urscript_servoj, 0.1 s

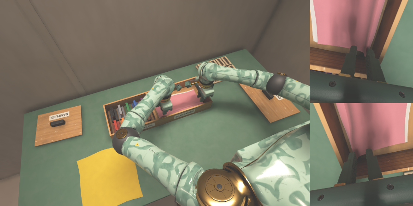R joints 68 8 -70 76 99 -121 13, 501 -19 77, 1 -1 -100, 100 -2 1, 19. L joints 75 37 -82 91 106 -104 -6, 503 195 75, -1 0 -100, -100 2 1, 18. Torso joints 347. Base. Camera 72 373 870, 52 -16 -84, -35 -93 -4
servoj([1.1827, 0.1378, -1.2176, 1.3337, 1.7277, -2.1035, 0.2338]) # right
rq_move(212) # right
servoj([1.3171, 0.6474, -1.4316, 1.5868, 1.8463, -1.8092, -0.0977]) # left
rq_move(212) # left
set_torso([0.347])
set_base([0.000, 0.000, 0.0000])

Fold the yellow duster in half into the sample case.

servoj([1.2620, 0.1507, -1.2304, 1.3934, 1.8629, -2.1847, 0.3392]) # right
servoj([1.3979, 0.6809, -1.4335, 1.6502, 1.9521, -1.8845, -0.0352]) # left
set_base([0.000, 0.000, -0.0002])
